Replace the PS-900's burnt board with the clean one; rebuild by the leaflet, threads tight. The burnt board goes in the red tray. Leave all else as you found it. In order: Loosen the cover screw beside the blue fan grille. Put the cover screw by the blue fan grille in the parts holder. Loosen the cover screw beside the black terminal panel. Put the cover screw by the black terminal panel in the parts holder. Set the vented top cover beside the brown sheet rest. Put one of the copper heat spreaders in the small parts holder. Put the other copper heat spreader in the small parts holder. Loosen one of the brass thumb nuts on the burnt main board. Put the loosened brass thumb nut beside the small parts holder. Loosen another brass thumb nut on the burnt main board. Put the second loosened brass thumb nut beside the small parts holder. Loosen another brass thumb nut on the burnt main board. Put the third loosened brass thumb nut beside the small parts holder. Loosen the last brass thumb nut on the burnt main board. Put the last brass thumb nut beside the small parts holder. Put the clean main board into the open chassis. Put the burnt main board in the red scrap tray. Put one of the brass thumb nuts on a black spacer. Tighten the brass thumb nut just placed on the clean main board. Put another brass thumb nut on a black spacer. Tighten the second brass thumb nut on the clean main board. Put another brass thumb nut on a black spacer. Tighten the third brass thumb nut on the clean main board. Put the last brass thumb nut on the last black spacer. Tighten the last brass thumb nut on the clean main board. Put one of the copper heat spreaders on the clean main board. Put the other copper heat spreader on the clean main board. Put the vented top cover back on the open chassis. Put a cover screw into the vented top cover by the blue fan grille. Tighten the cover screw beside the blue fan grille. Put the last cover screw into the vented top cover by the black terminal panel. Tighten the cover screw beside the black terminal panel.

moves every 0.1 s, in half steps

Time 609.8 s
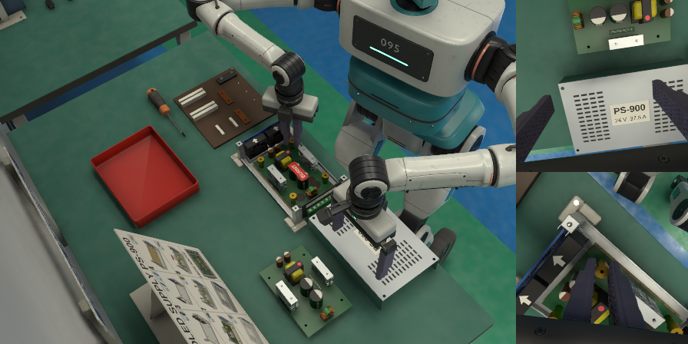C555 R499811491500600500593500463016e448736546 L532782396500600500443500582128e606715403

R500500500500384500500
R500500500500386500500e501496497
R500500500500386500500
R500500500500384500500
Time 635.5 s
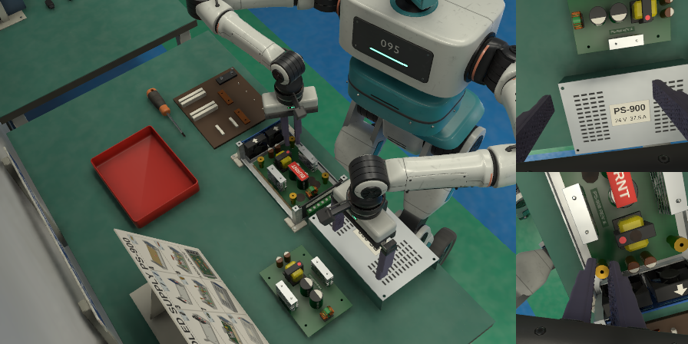C555 R499810491500600500401500487016e448735547 L532782396500600500443500582128e606716403

R500490500
R500474500
R498452501500506500500
R490438498500514500500
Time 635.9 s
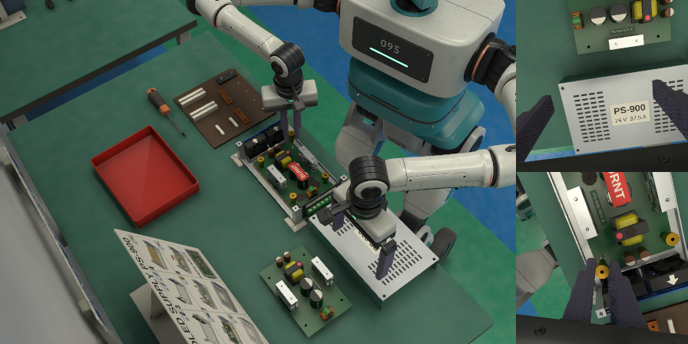C555 R498802491500600499401500490016e448732547 L532782396500600500443500582128e606716404

R460440496500526500500
R427454492502534499500
R405474490502538499500
R397490491501538502500
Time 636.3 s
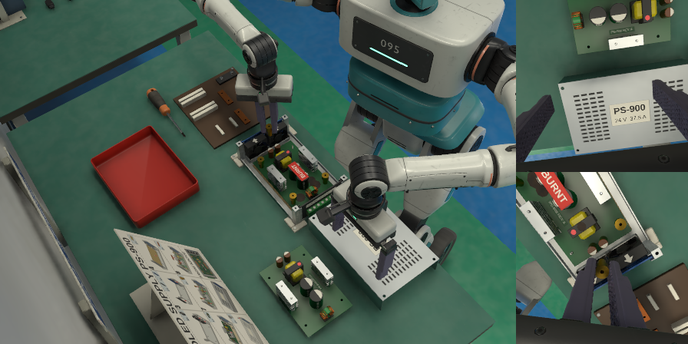C555 R482794489501600500401501516016e448729555 L532782396500600500443500582128e606716403

R394498498499538503500
R397500509499536503500e504504543
R414502534501536502500e507500555
R437506561501538502500
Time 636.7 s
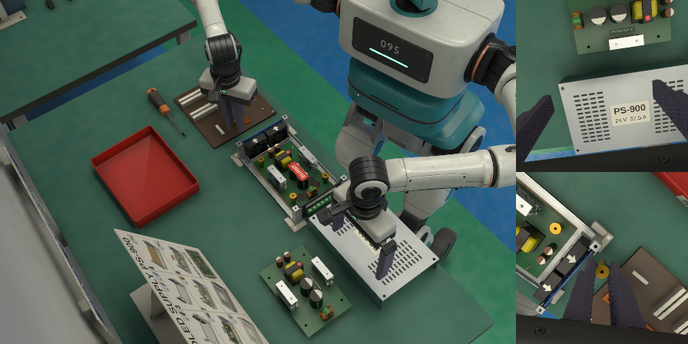C555 R463794492501600500408501539016e449731566 L532782395500600500443500582128e606716404

R478514581501538502500
R518522589501538502500
R543526590501538502500
R552530586502536499500
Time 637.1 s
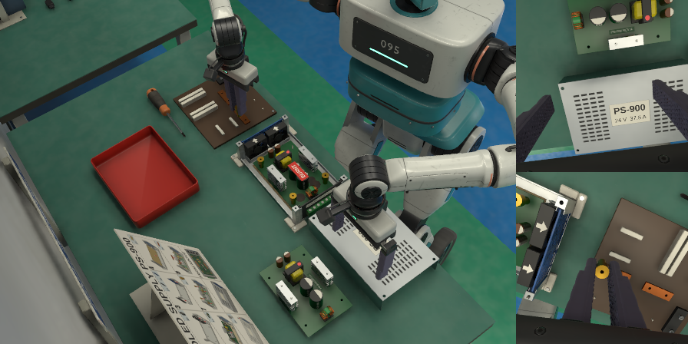C555 R465799513499600499425500567016e454735585 L532782396500600500443500582128e606716404

R548538572501534497500
R540544556501530497500
R527550536502524499500
R513550516502516499500
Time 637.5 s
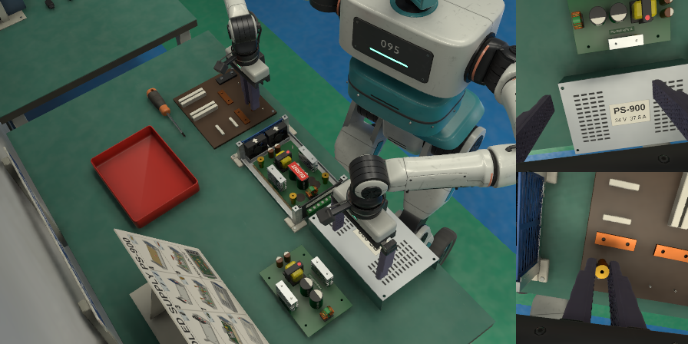C555 R472808523500600500440500580016e460739597 L532782396500600500443500582128e606716404

R504540504500508500500
R501526502
R500512500
hold
hold
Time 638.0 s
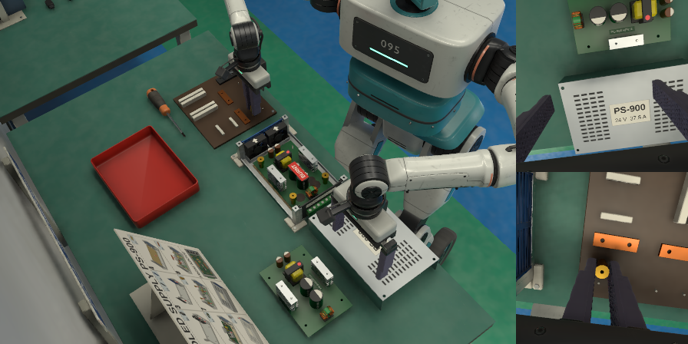C555 R473814524500600500443500582016e460740598 L532782396500600500443500582128e606716404

R500502500500500500512
hold
hold
hold
R500498500
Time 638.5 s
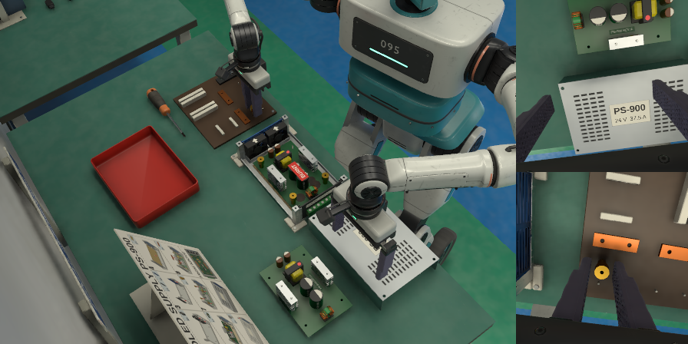C555 R473814524500600500443500582028e460740598 L532782396500600500443500582128e606716404

R500484500
R501470497500504500500
R500460491500526500500
R500458482500550500497
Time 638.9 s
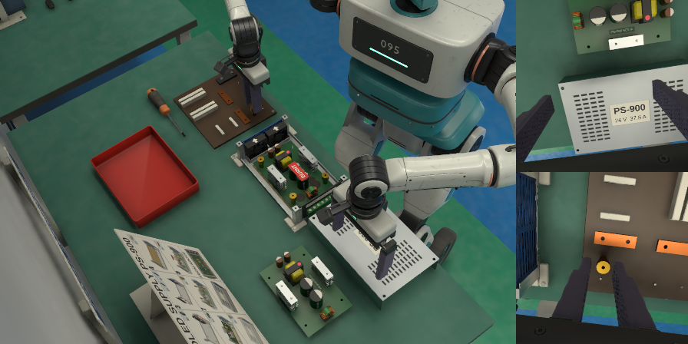C555 R473810523500600500446500584028e460739597 L532782396500600500443500582128e606716404

R503466474500576500500
R503474467500596500500e479484463
R503480465499606498500e479484459
R502482463499608498500e481484462
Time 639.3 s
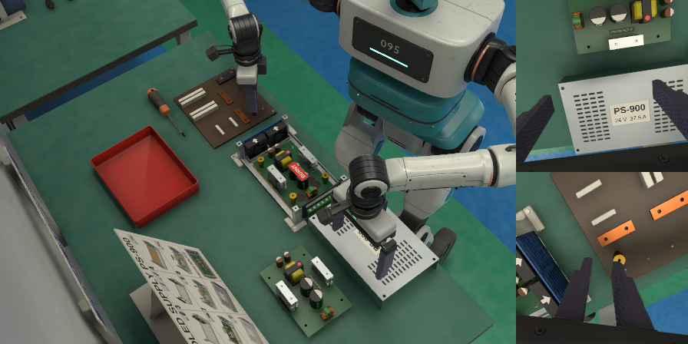C555 R473802516500600500514500599025e456736589 L532782396500600500443500582128e606716404

R503486462499608498500
R504488460500606500500
R504492460500606500500
R504494460500608500500
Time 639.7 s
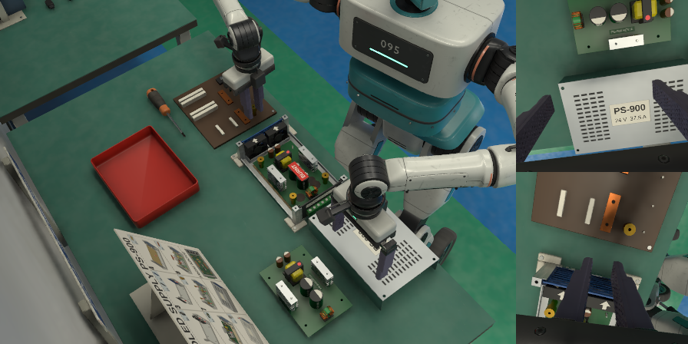C555 R474800508500600500581500558025e452734579 L532782396500600500443500582128e606716404

R504498460498608501500e488486454
R504500460498608501500
R504500460498606501500
R503500458500606500500
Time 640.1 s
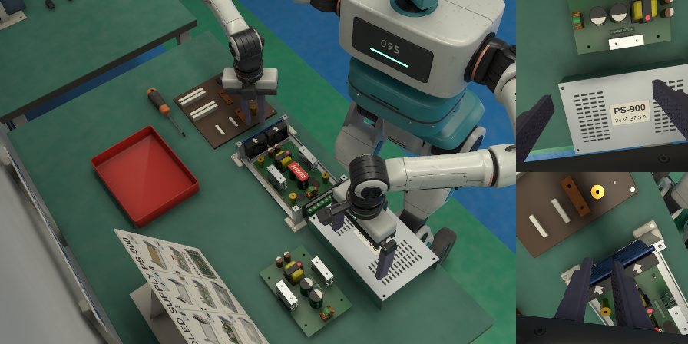C555 R475799499500600500598500481025e449732570 L532782396500600500443500582128e606716404

R503500458500608500500e493490454
R504500460500608500500e495484460
R504498460498606501500
R503498461498606501500
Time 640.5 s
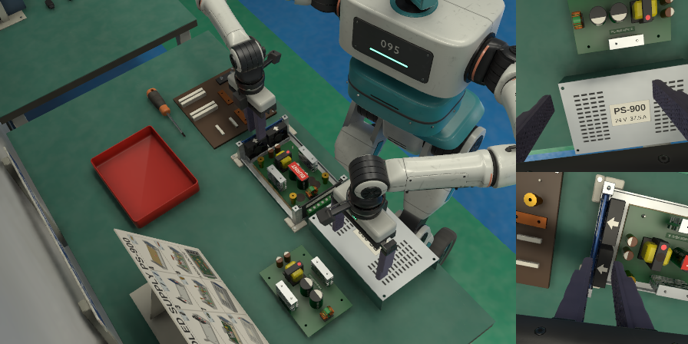C555 R476799490500600500554500416025e448729560 L532782396500600500443500582128e606716404

R502500459500608500500
R504502460500608500500
R504506460500606500500e502490459
R503512462498602501500e503490465
